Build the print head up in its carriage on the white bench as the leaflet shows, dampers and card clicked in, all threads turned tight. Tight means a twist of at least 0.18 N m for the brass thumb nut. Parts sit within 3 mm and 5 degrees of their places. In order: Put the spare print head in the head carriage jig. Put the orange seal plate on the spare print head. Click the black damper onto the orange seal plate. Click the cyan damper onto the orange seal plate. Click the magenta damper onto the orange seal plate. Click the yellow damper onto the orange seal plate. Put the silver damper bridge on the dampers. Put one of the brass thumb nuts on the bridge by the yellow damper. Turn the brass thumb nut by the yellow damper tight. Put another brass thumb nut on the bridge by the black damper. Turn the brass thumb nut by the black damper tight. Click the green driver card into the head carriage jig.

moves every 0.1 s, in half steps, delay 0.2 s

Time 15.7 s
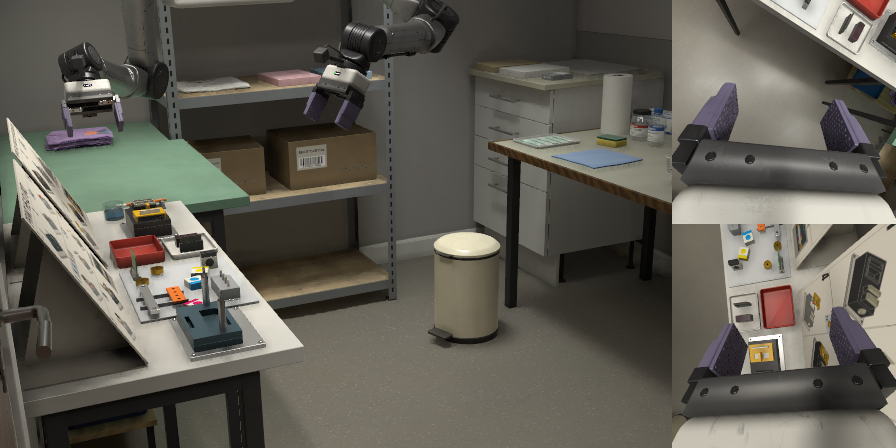C517 R368580699529569434408500460094e371567808 L491578686455583469437495578094e554538771

hold
R514502500502494502500 L506500513
R536504501505486505500 L517500535
R570508505509474507500 L530502565
R598510505511460510500 L541504589
R618510506512452512500 L548504607
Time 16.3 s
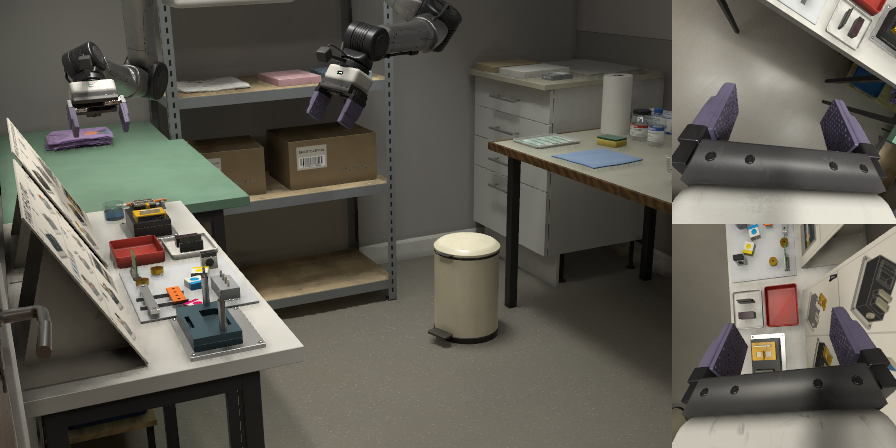C517 R373580700532571437411499454094e371567807 L493578691455583469437495578094e556537774

R626512507512448512500e495520453 L553504615
R624512507511448510500e496520445 L553504617
R616510508511450506500e501520441 L553504617
R594508506508458503500 L553502615
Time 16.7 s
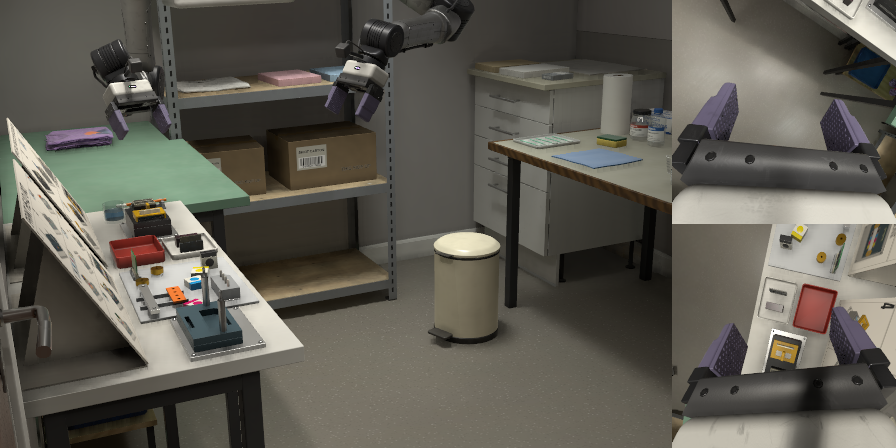C517 R398583701543579457432497427094e372570800 L503578713455583468437495577094e566533794

R568506504506470501500 L555502618
R538504504504484501500 L555504620
R516500500 L555504618
R502500500500498500500 L553504617
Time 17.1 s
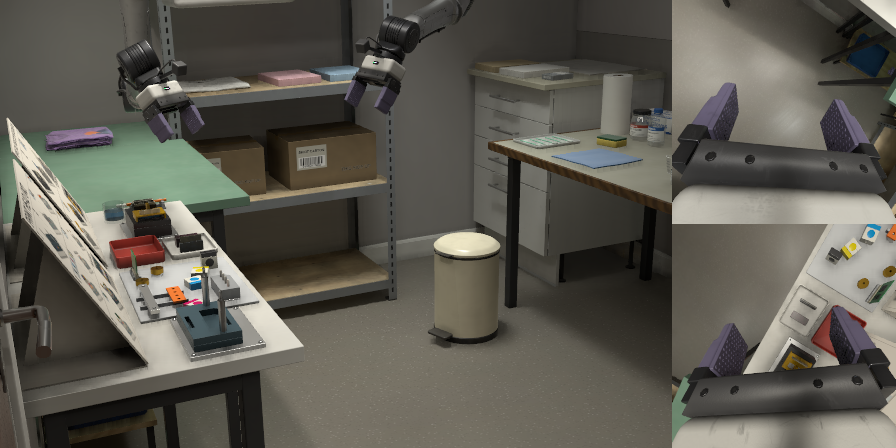C517 R415584703551582473453500411094e373574790 L514579738455583468437495577094e574521817

L553504617
L555504618
L555504618
L552504613
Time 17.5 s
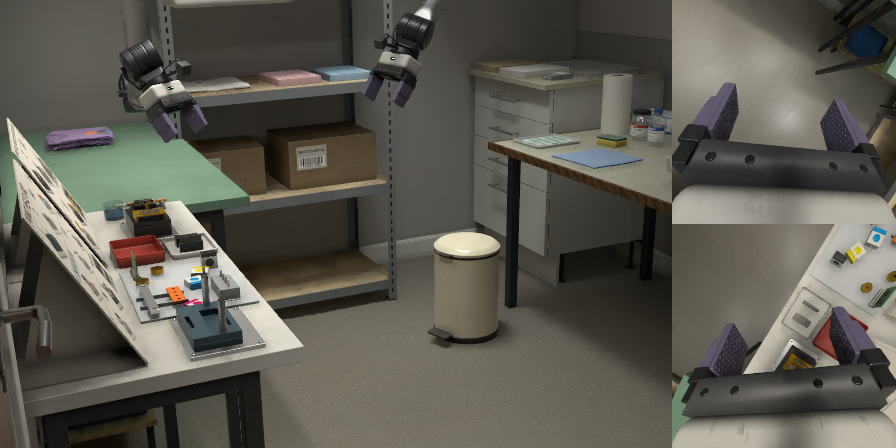C517 R416584703551582474455500411094e373574789 L524580763455583468437495578094e577500836

L548504607
L539502587
L529502563
L515502535
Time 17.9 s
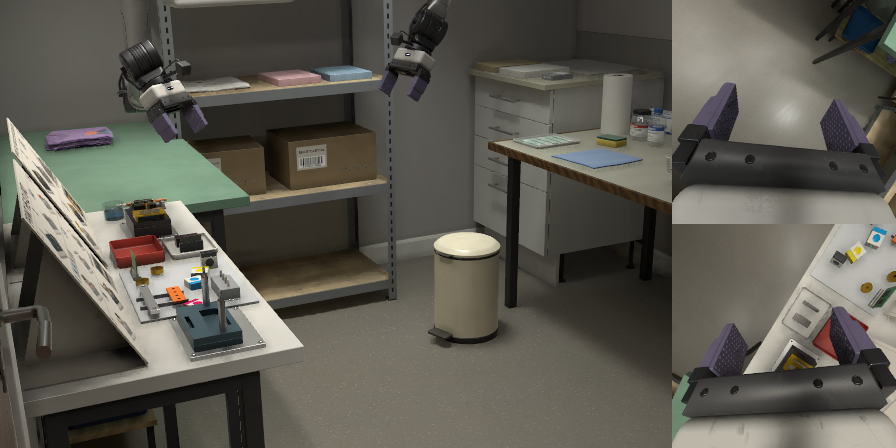C517 R416584703551582474455500411094e373574789 L535580786455583468437495577094e576478845

L506500513
L502500502
hold
hold
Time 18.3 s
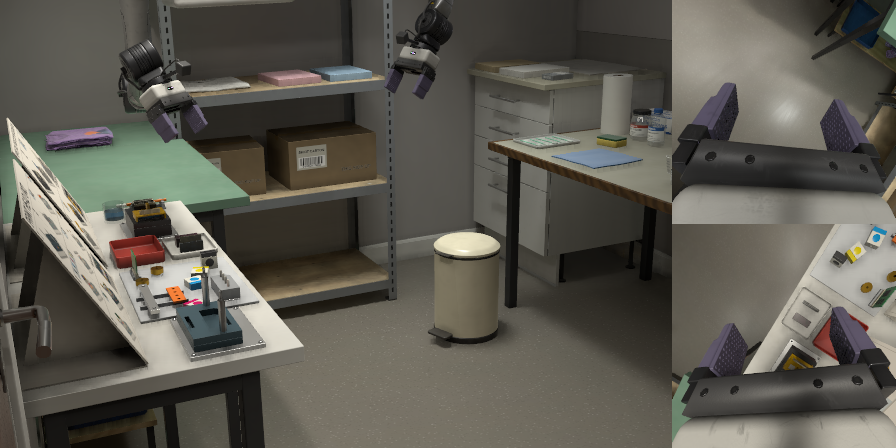C517 R416584703551582474455500411094e373574789 L537580792455583468437495577094e574473847

hold
B502500497
B507500491
B515500481
B523500470
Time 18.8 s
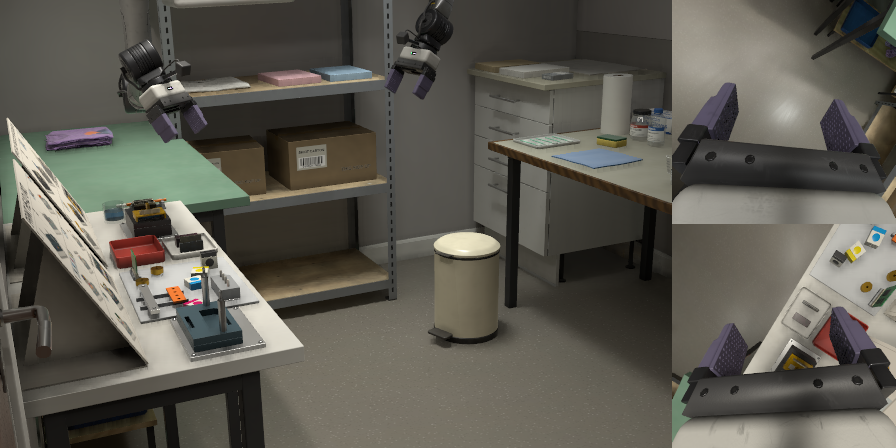C517 R416584702551582474454500411094e373574789 L538580791454583469438495578094e575473847

B531501460
B538502452
B545504444
B551506437
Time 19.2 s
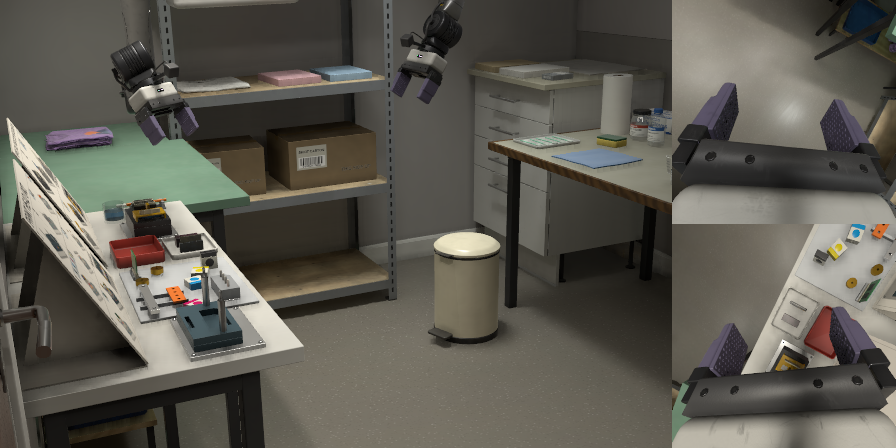C517 R411584695548582469446500416094e376574786 L540580772452583473445495583094e581473827

B557509430
B561513425
B565517421
B567521418
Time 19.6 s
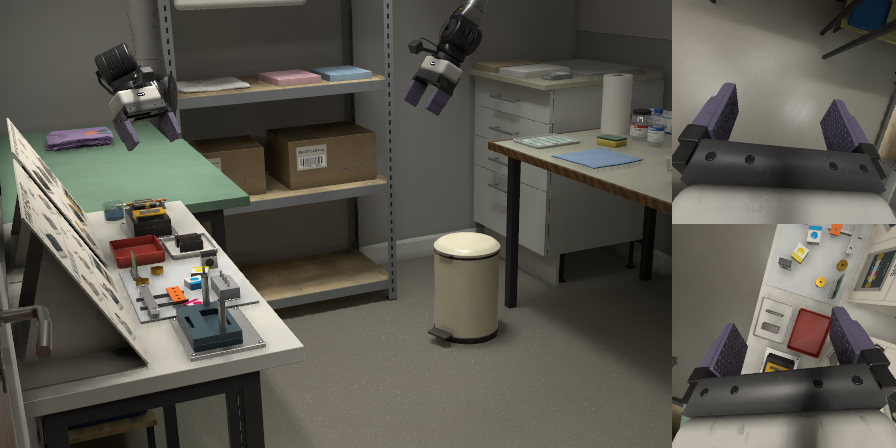C517 R402584680542582461432500427094e384574777 L544580732448583483461495592094e593473782

B568526415
B567531414
B564535415
B560537417
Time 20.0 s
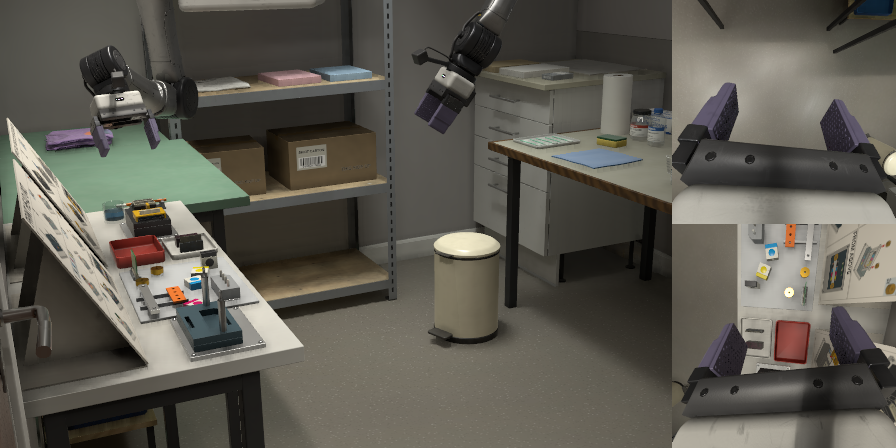C517 R394584665531582452416500445094e398574763 L543580682445583496484495599094e602473719

B555539420
B549540424
B543539430
B537536436
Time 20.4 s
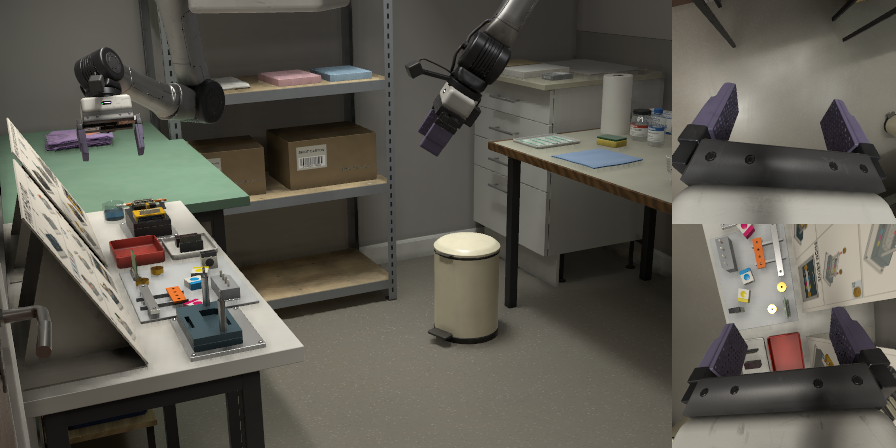C517 R389584654519582446406500467094e415574748 L538580635445583509508495600094e603473657

B530533443
B524530451
B519525460
B514519469
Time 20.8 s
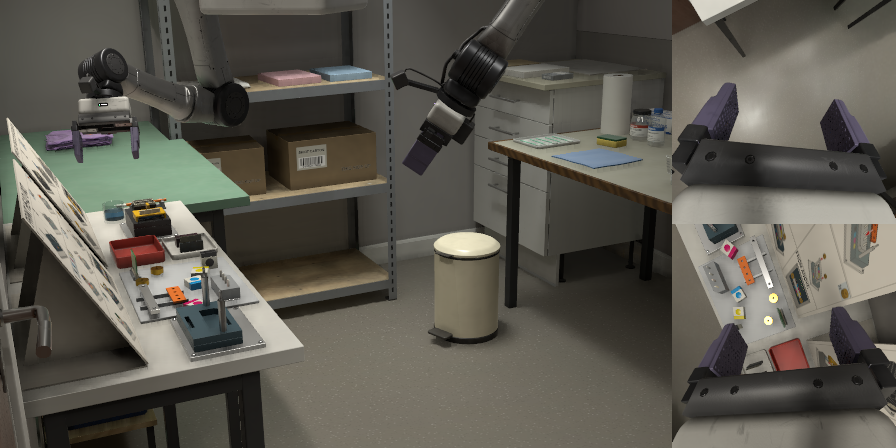C517 R387584650509582443401500484094e430574736 L531580604448583518526495596094e598473611

B508513479
B504507489
B503504494
B504506490
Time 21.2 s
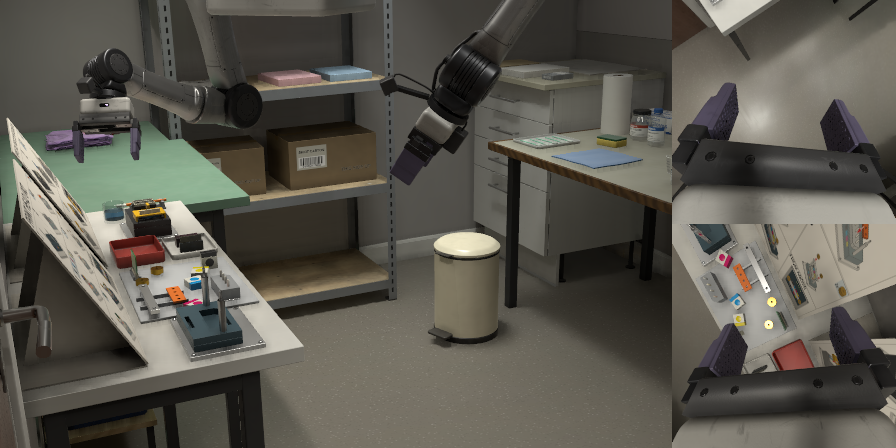C517 R387584649505582443400500492094e438574731 L527580591450583523534495594094e593473590

B507512481
B512520470
R500500497 B516527460
B518534451
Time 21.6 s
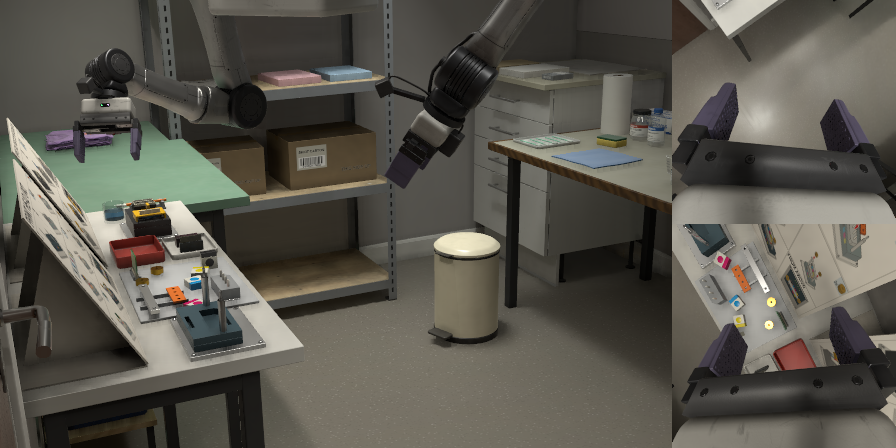C517 R387584649502582443400500496094e441574729 L524580586451583524537495593094e591473583

B520541442
B522548435
B522554429
B521560424
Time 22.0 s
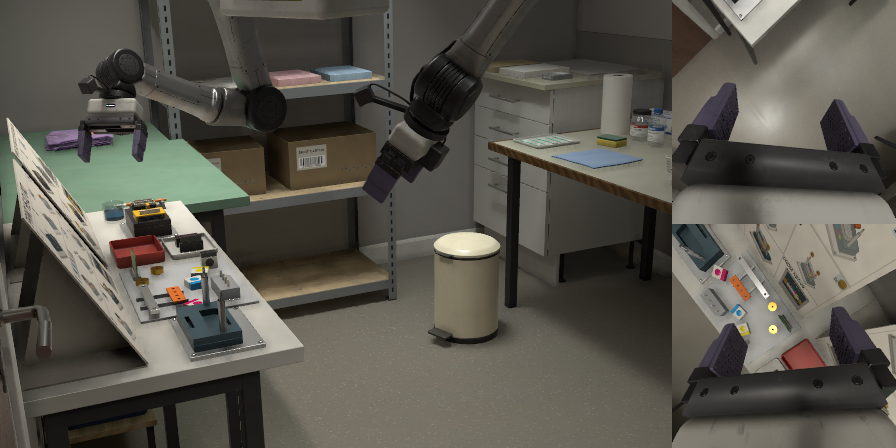C517 R390584647494582443401500511094e453574719 L516581565455583531550495586094e582473554

B519565420
B516570417
B512572415
B508573415
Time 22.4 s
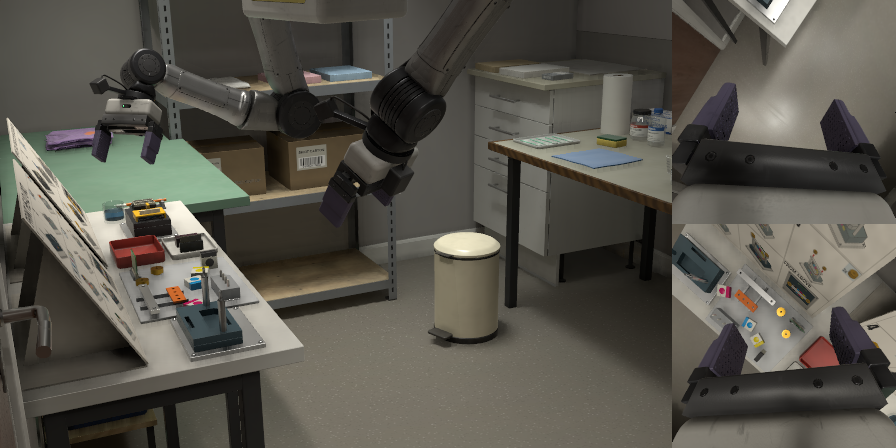C517 R397584643481582446405500532094e474574700 L503580535463583541568495573094e565473512

B504572416
B499570418
B495566422
B492561426
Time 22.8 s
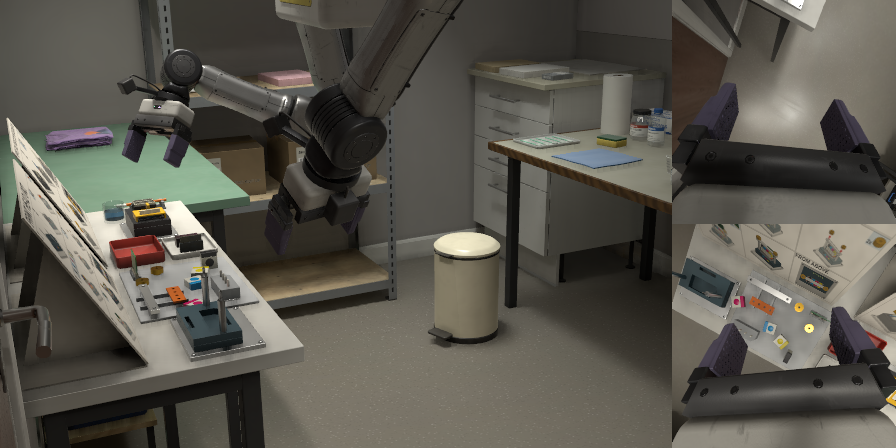C517 R412584638469582452416500554094e499574675 L488580508474583548584495554094e542473470

B489555432
B488548440
B488540448
B488533456
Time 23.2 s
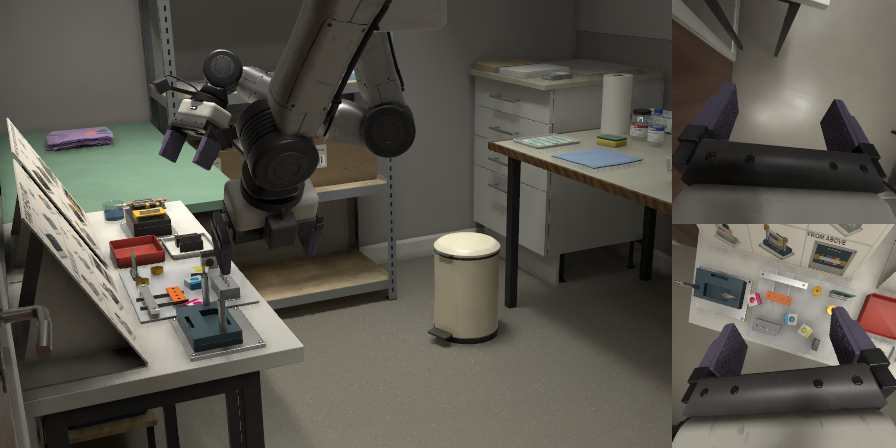C517 R429584634460582459429500570094e522574651 L476580491484583553593495536094e519473441

B490525466
B493518475
B496510485
hold
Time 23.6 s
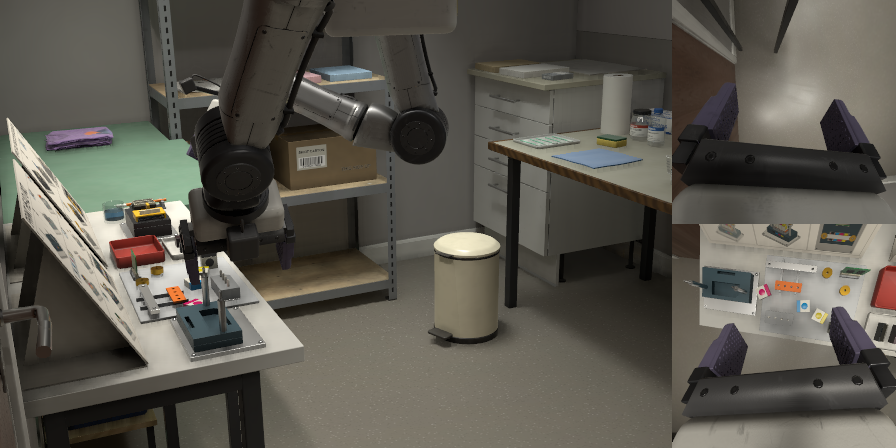C517 R439584631455582464438500578094e535574635 L470580483491583554597495525094e505473428

hold
hold
hold
hold
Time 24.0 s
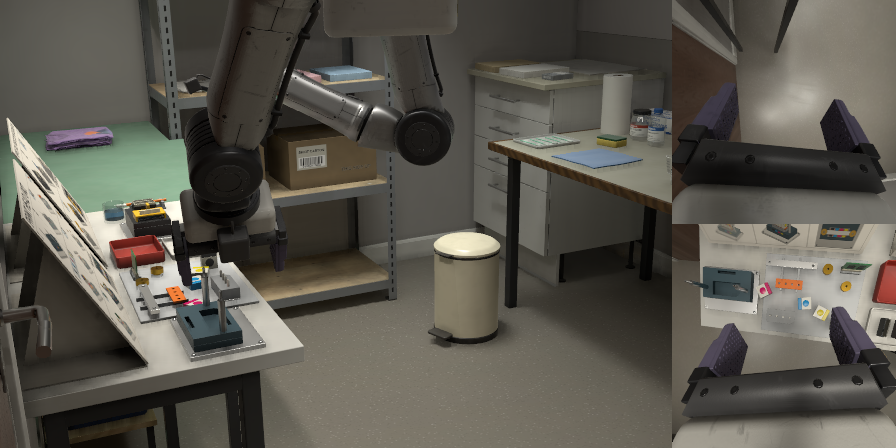C517 R441584631455582465439500579094e537574632 L468580483491583555597495523094e502473426

E497505
E485524
E471548
E462563
E466556
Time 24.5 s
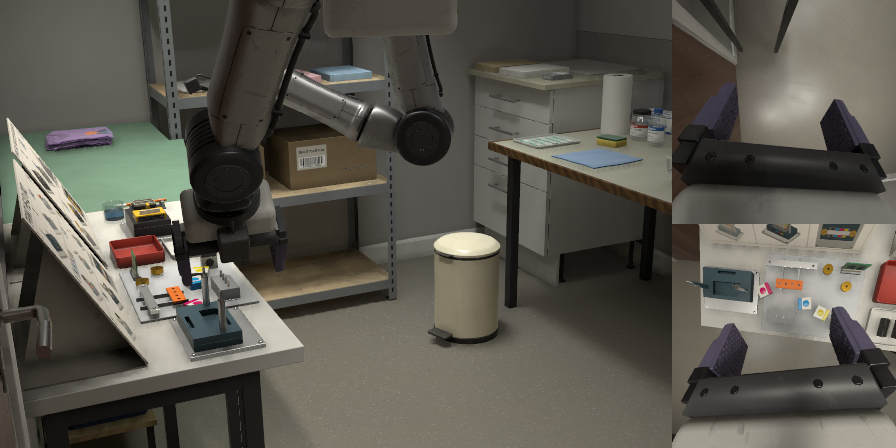C517 R441584631455582465439500579094e537574632 L468580483491583554597495523094e502473426

hold
hold
hold
hold
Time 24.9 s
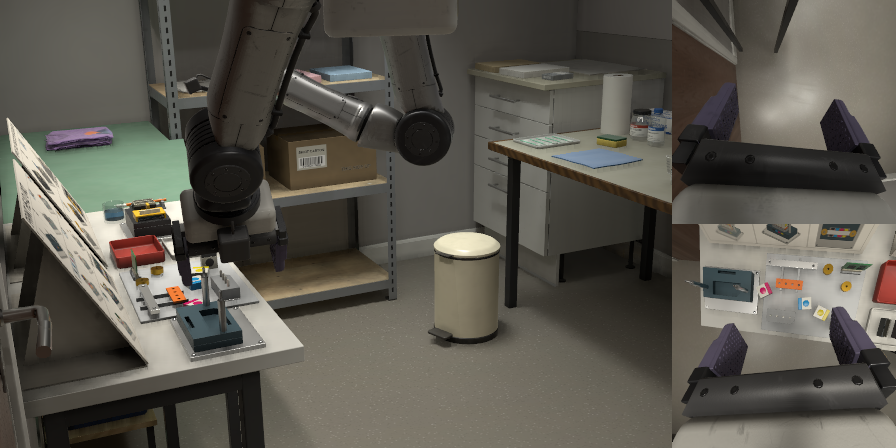C517 R441584631455582465439500579094e537574632 L468580483491583554597495523094e502473426

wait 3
R500496496502496499500
R502496490506490499495
R503506483517474498500
R505520478527456496480
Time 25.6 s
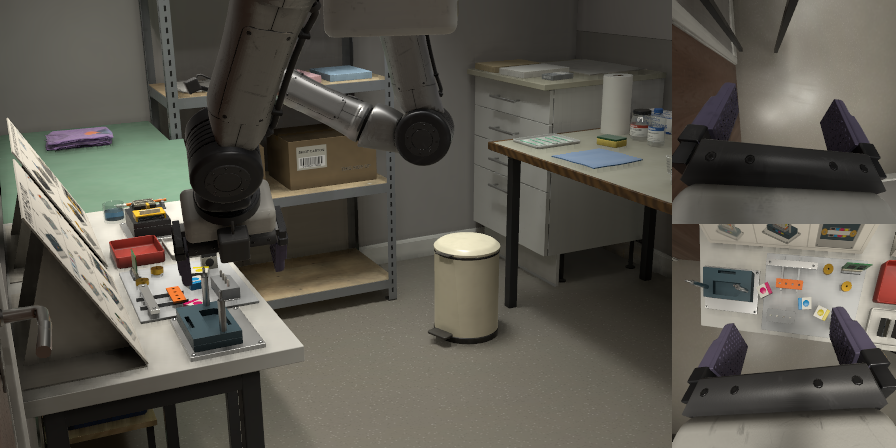C517 R441584631455582465439500579094e537574632 L468580483491583554597495523094e502473426

R504538476537436493500
R505554475538422490474
R508570476536414487500e453498590
R509582478530412485486
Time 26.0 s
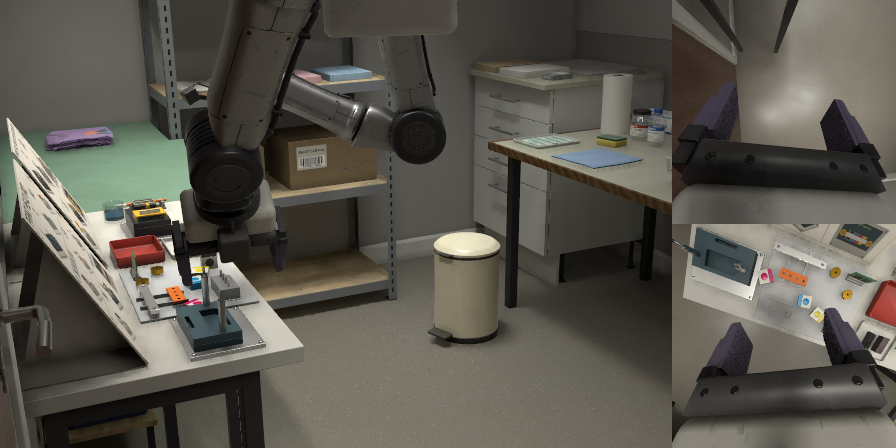C517 R442588626467589469418489557076e534575641 L468580483491583554597495523094e502473426

R509602482523414484500
R507620483517420485500
R505624488512438487500
R504614494506458490500
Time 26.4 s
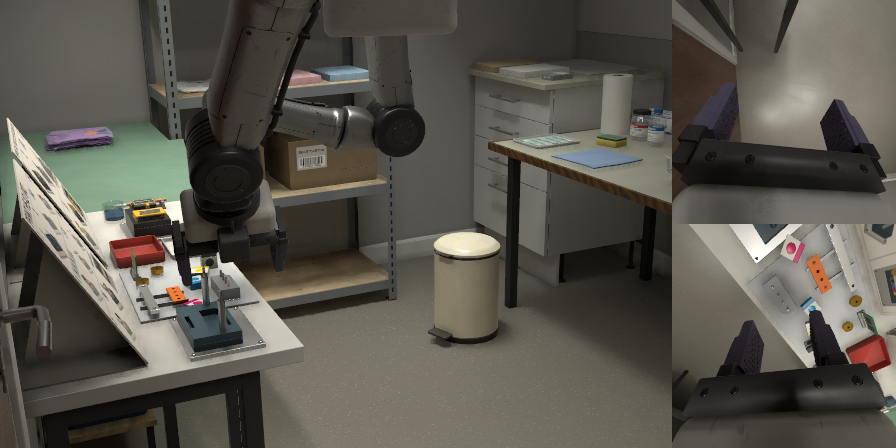C517 R443605622493597478400492496053e523574657 L468580483491583554597495523094e502473426

R503586496502480495500
R502558499
R502528499500500500500
hold
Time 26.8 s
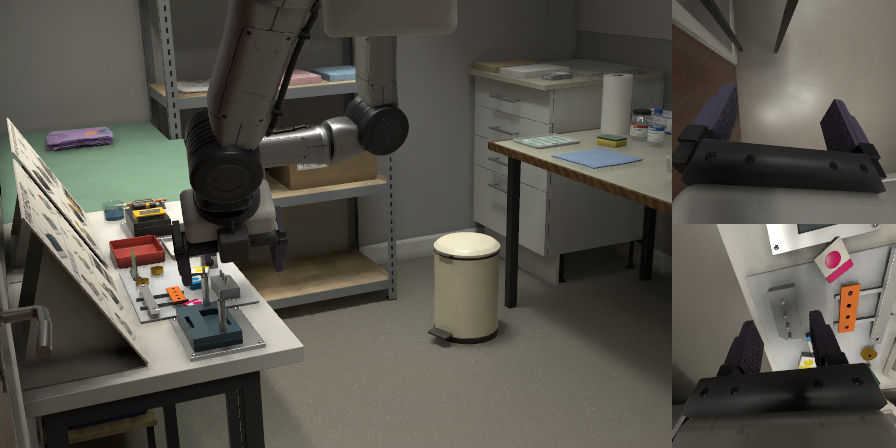C517 R444628620506598484407500463053e516574659 L468580483491583554597495523094e502473426

hold
hold
R500500500
R498510501
R498530501
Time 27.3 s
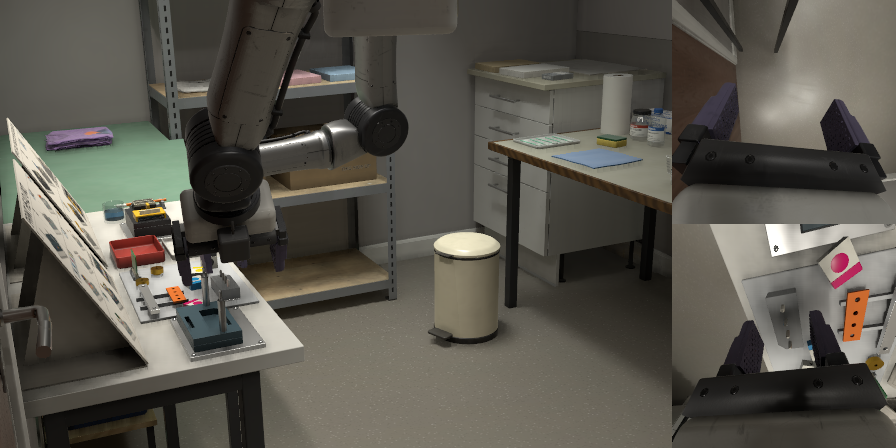C517 R444632620507598484407500463053e516574658 L468580483491583554597495523094e502473426

R499542503e491500500
R500542500
R499530503
hold
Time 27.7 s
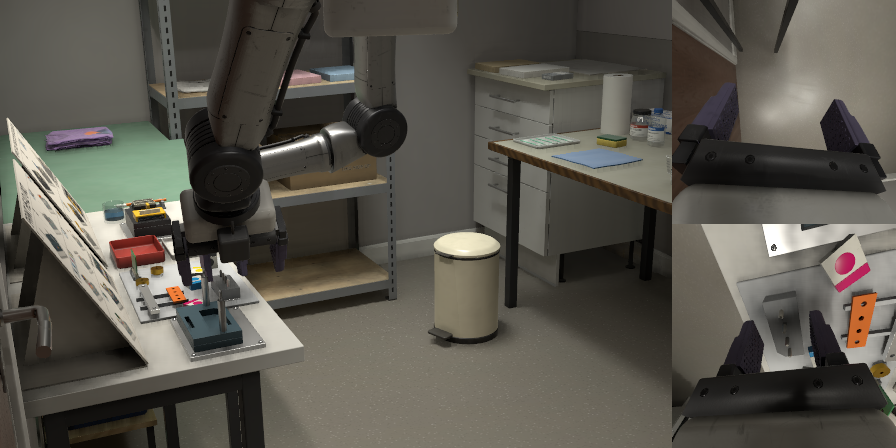C517 R444637620507598484407500463053e515574658 L468580483491583554597495523094e502473426

R500504500
hold
R500500500500498500460
R500500500500498500460
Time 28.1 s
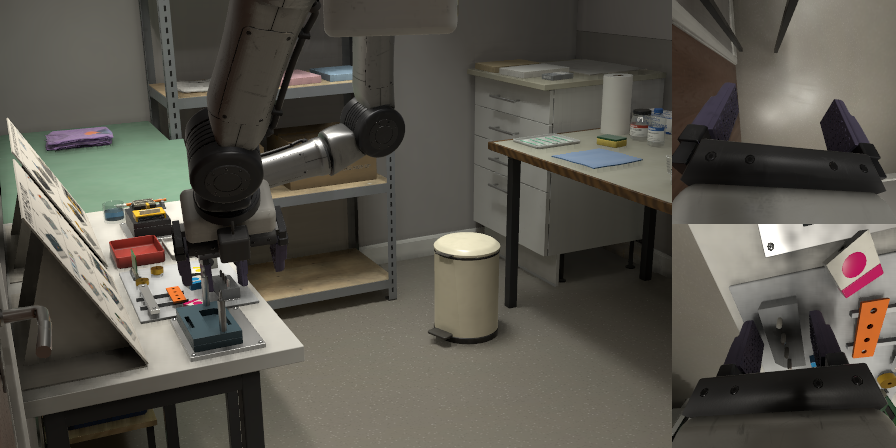C517 R444641620506598484407500463053e514574657 L468580483491583554597495523094e502473426

R501500502500500500460
R500500500500500500460
R500500500500500500460
R500500500
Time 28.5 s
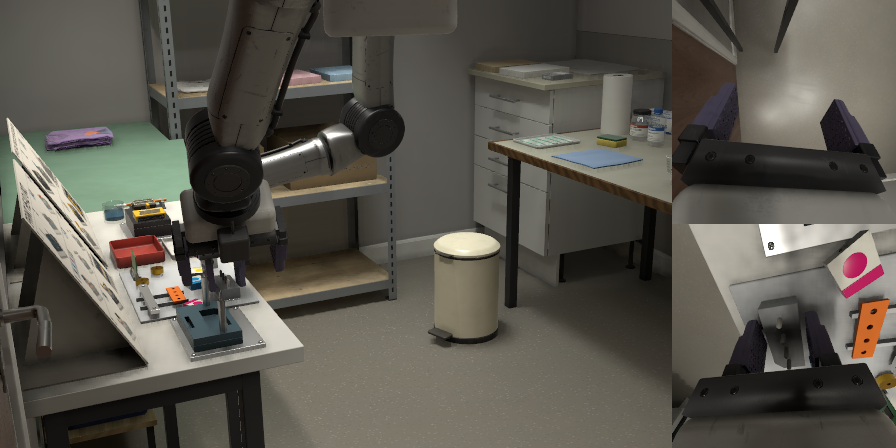C517 R444641620507598484407500463041e514574658 L468580483491583554597495523094e502473426

hold
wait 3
R502486495
R506470486502502504500
R519458462502504517500
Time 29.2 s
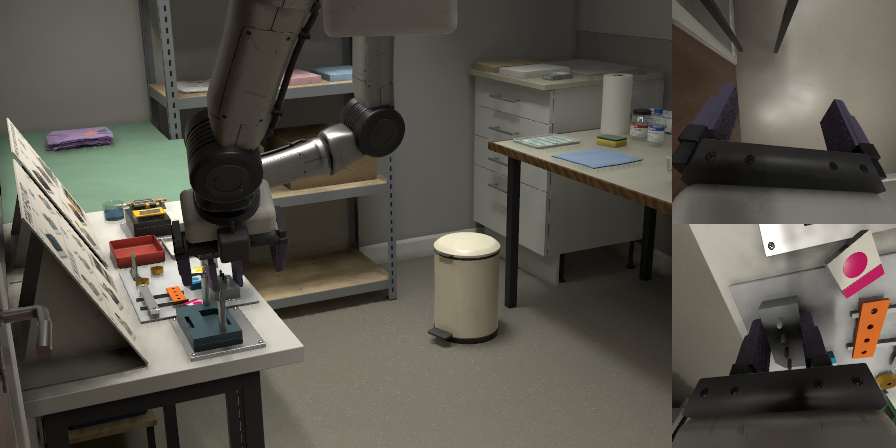C517 R444641620507598484407500463035e514574658 L468580483491583554597495523094e502473426

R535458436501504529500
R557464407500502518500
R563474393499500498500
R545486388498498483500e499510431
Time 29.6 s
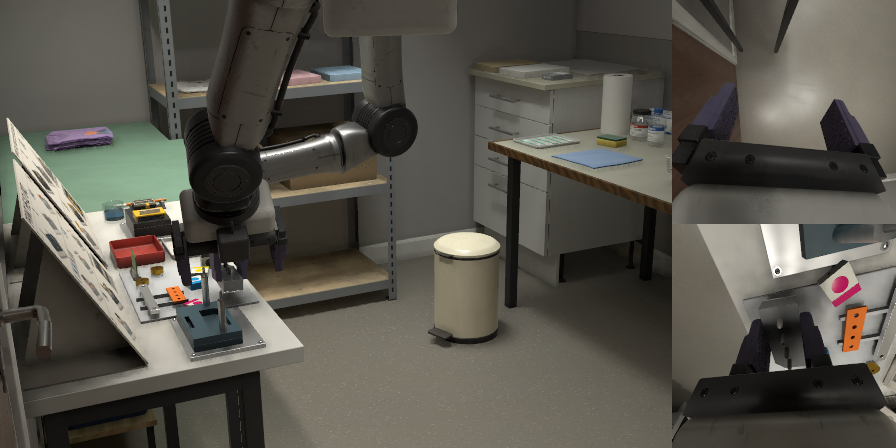C517 R448634613496599485407490464035e522574656 L468580483492583555597495523094e502473426

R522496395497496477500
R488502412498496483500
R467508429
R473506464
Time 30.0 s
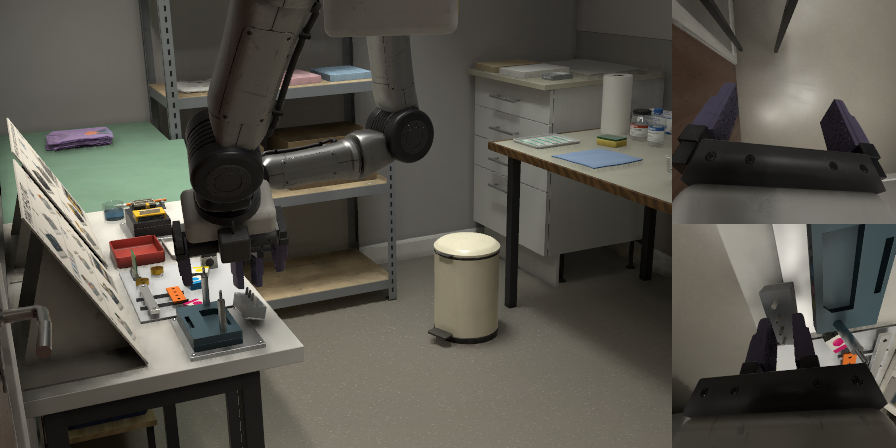C517 R458630592503599484407497463016e525576642 L468580483491583554597495523094e502473426

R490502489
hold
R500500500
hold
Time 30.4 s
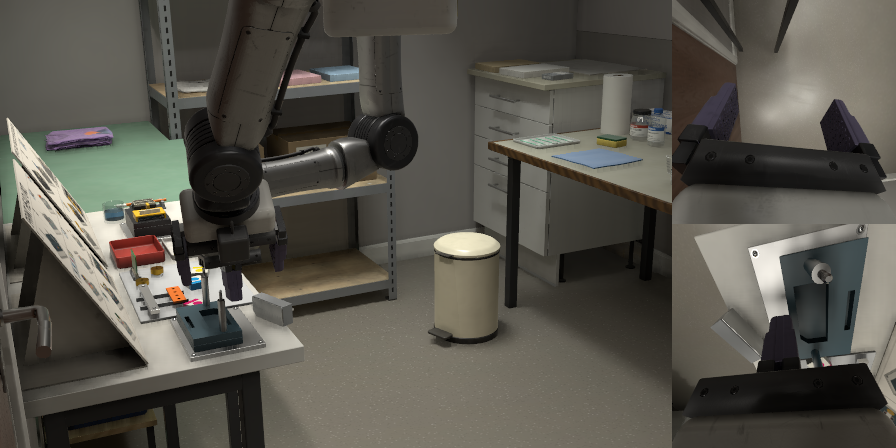C517 R453631582506598484407500463000e518577634 L468580483491583554597495523094e502473426

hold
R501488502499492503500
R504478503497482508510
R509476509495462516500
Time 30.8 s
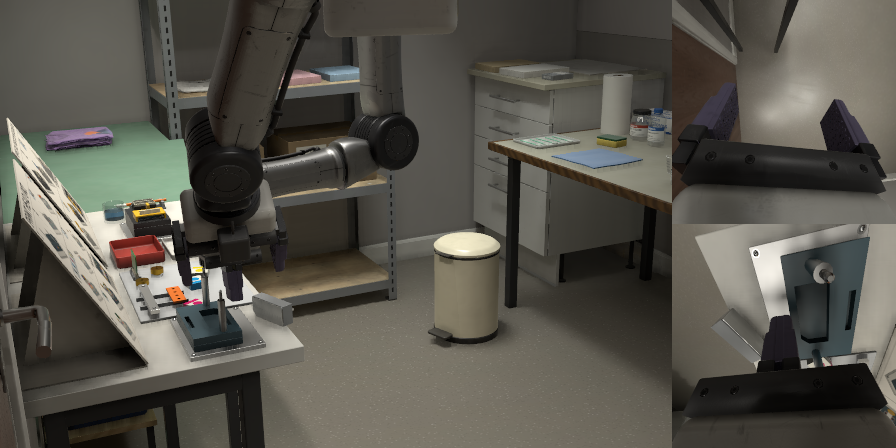C517 R453631582506598484407500463000e518577634 L468580483491583554597495523094e502473426

R513482513492444524527
R518488518491432531500
R520492517492428533539
R521496519496430533500e496484587
